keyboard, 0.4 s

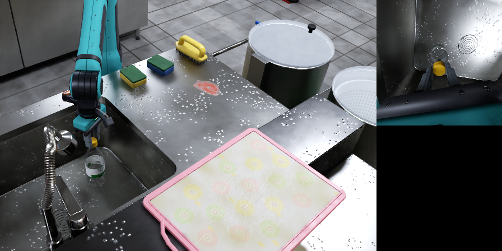R -237 1010 994, 0 100 0, -43 0 -90, 30. Camera 1853, 5 68 73, 100 -7 0

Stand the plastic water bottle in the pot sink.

> f30 w1 e2 x30
